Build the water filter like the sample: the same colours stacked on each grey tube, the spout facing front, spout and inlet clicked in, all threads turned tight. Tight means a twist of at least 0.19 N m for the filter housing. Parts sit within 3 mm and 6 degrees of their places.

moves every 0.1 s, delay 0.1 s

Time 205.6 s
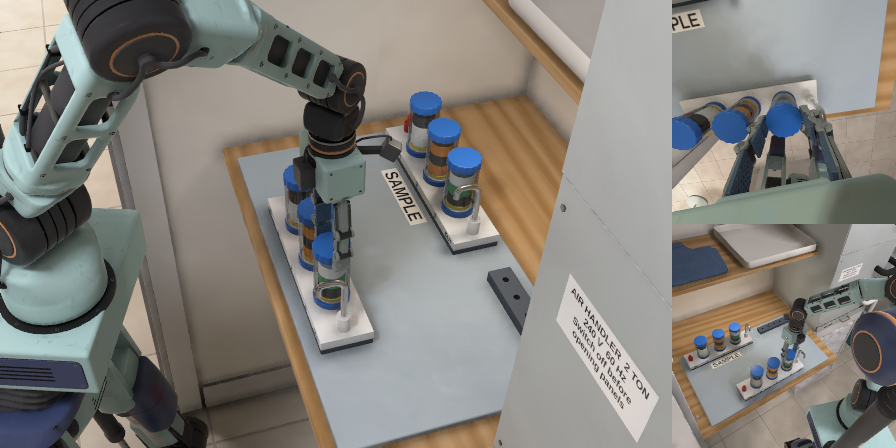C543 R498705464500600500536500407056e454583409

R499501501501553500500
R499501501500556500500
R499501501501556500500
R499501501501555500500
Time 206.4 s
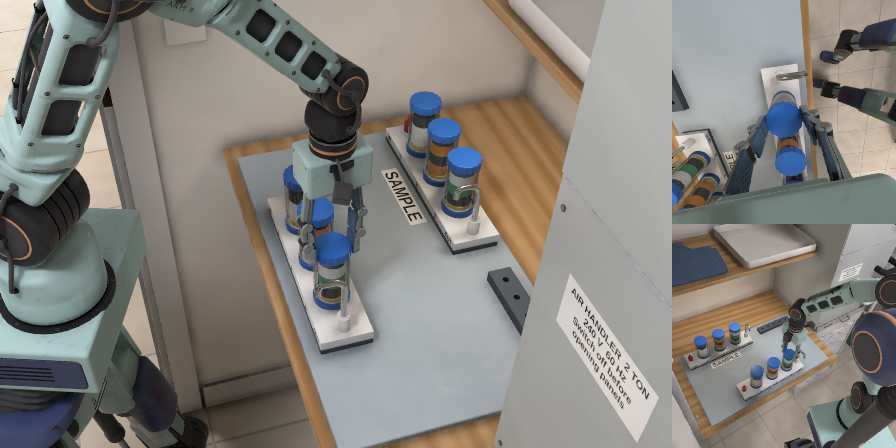C543 R498706464500600500406499467056e447577424

R500501501500556500500
R500501501500556500500
R500501501500556499500
R500501501500556499500
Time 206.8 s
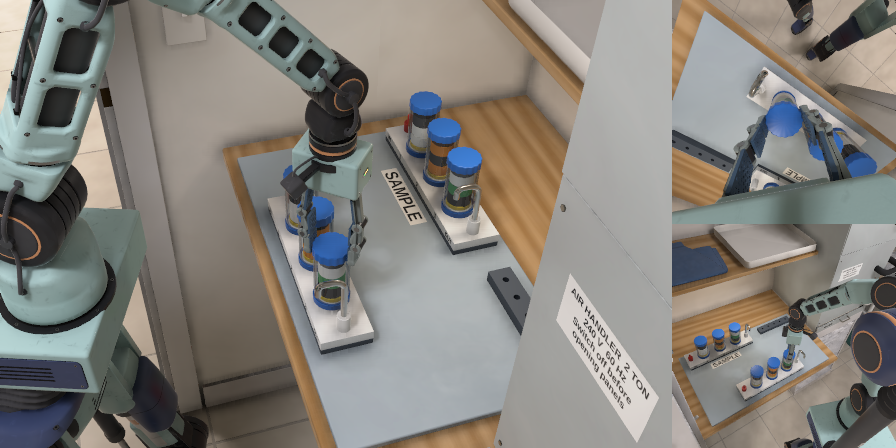C543 R498706464499600500412500548056e445575429

R500501501500555500500
R500501501500556500500
R500501501500556500500
R500501501500556500500
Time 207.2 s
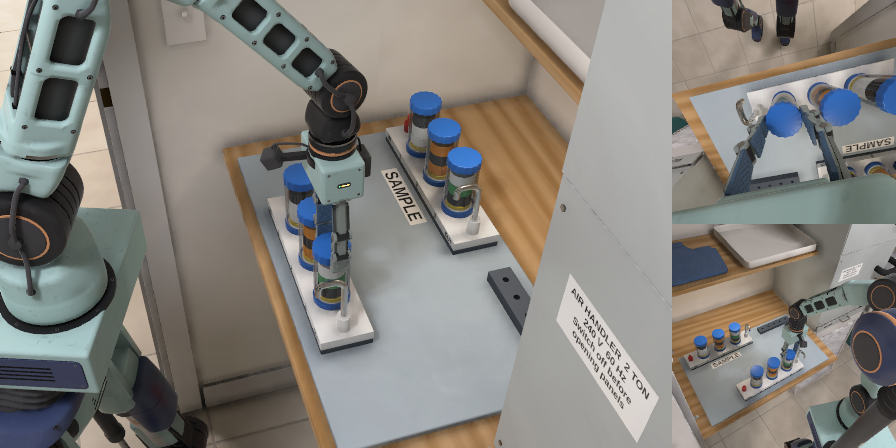C543 R498706464499600500476500597056e443574433

R500501501500556500500
R500501501500555500500
R500501501500555500500
R500501500500555500500
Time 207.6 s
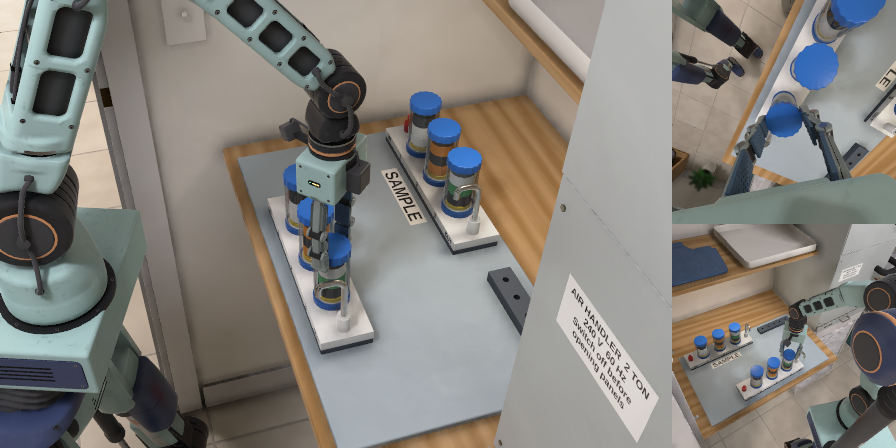C543 R498706464500600500556500583056e441574437

R500501500500555500500
R500501500500554500500
R500501500500555500500
R500501500500556500500
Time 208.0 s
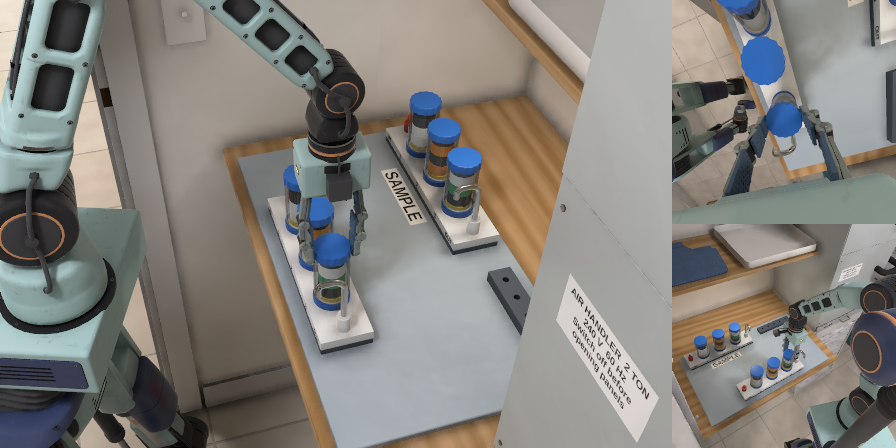C543 R498706464500600500599500515056e440574440

R500501500500555500500
R500501500500554500500
R500501500500548500500e500501504
R500501500500540501500
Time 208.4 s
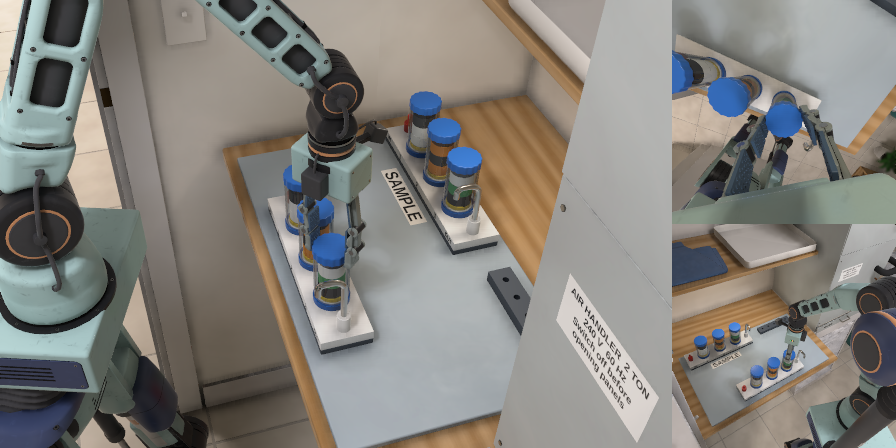C543 R498706464500600500579500438056e439574444

R500501500500530501500
R499501500500522500500
R499501500500512500500
R500501500500505500500
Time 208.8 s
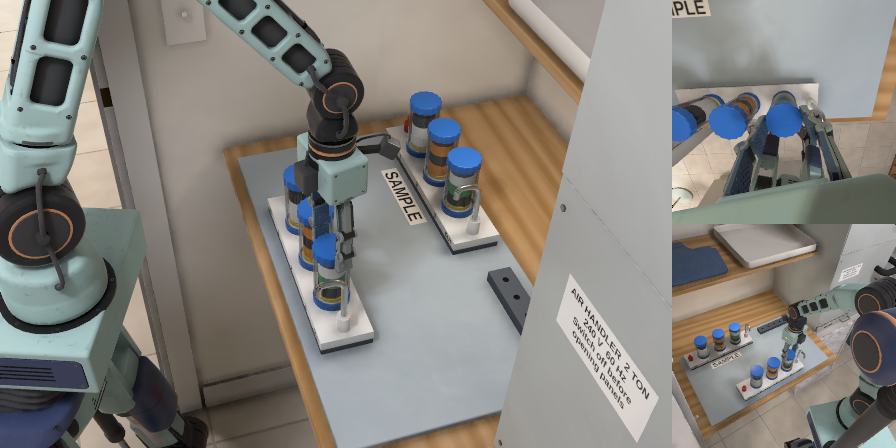C543 R498706464500600500548500412056e439574445

hold
hold
R499501500500501500512
hold
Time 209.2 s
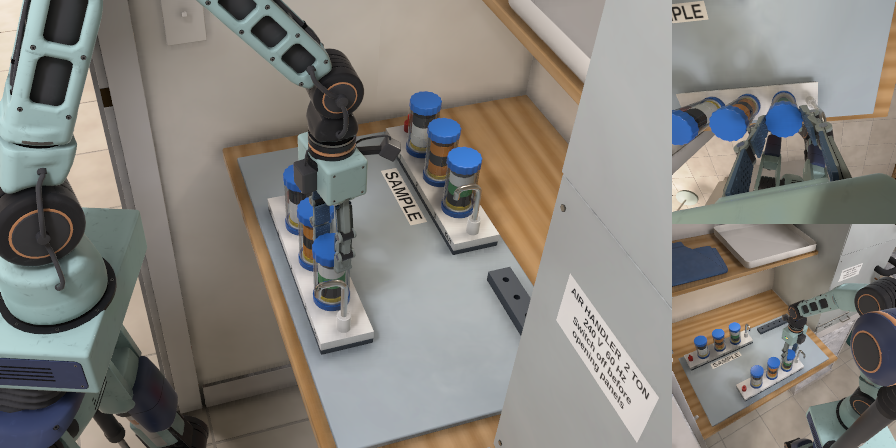C543 R498706464500600500547500412056e439574445

hold
hold
R501497500
R501491500
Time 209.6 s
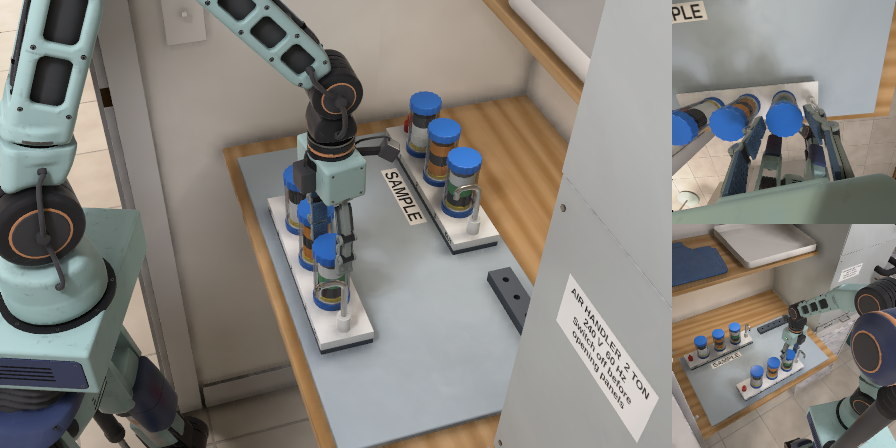C543 R497707464500600500546500411068e438574445

R500480500
R500467500
R500459501500500500517
R500458500
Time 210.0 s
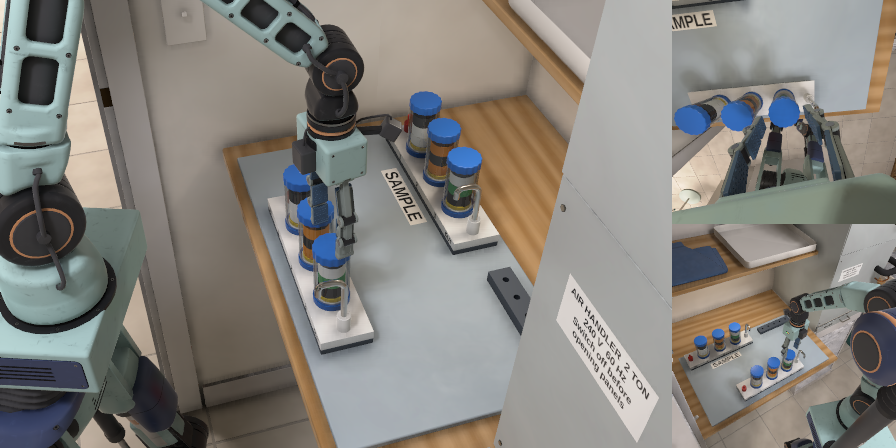C543 R498696464500600500546500411068e433572442

R501464500
R500476500
R500487500
hold
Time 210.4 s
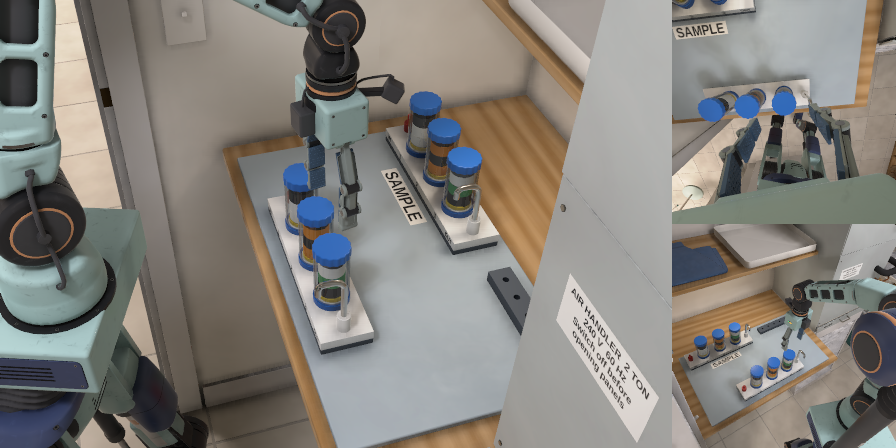C543 R498682464500600500546500411085e425570438

hold
hold
hold
hold
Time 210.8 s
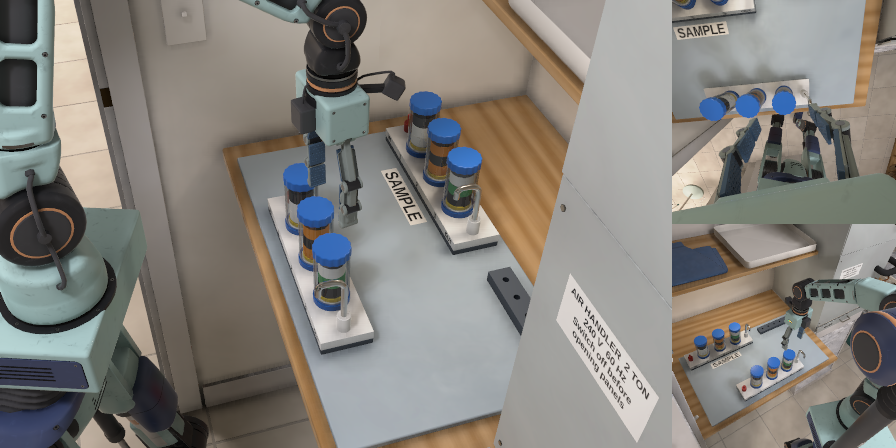C543 R498682464500600500546500411085e425569438

hold
hold
hold
hold
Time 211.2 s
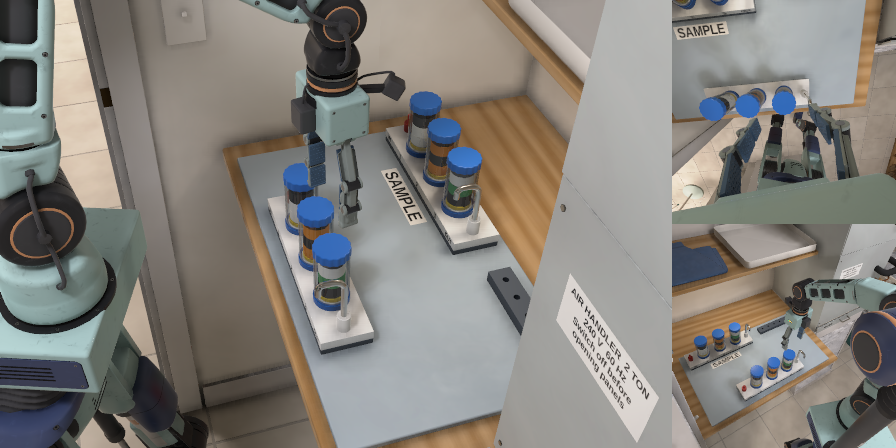C543 R498682464500600500546500411085e425569438

hold
hold
hold
hold
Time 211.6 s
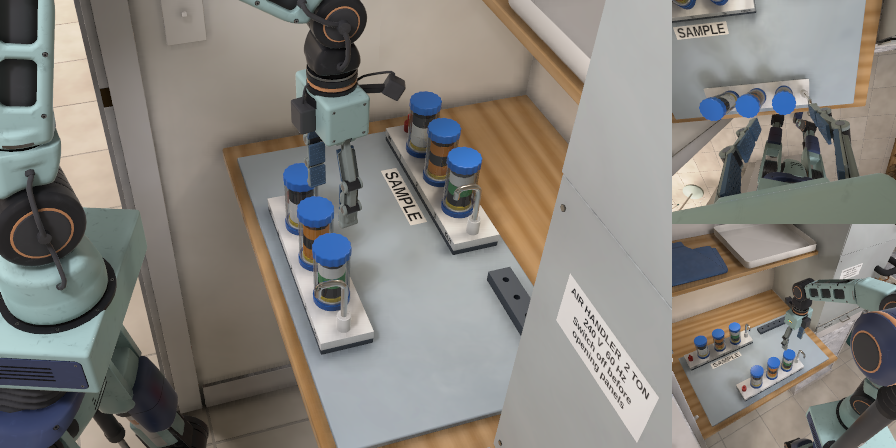C543 R498682464500600500546500411085e425569438

done
